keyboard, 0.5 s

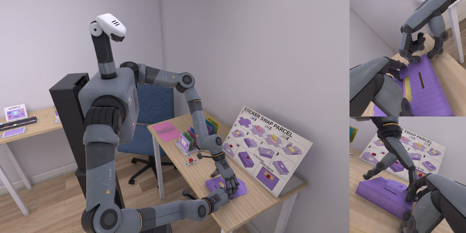R 166 831 653, 25 86 44, 82 -43 38, 9, tips 17 28 108, 25 63 108, 6 44 71, -13 41 63. L 195 833 732, -3 100 -2, -55 0 83, 96, tips 16 29 114, 30 -119 118, 6 -98 126, -17 -99 121. Base. Camera 852, -2 50 86, 100 5 0

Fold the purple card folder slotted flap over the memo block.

R> f1 s1 x9 L> f1 s1 middle 0 -3 -4
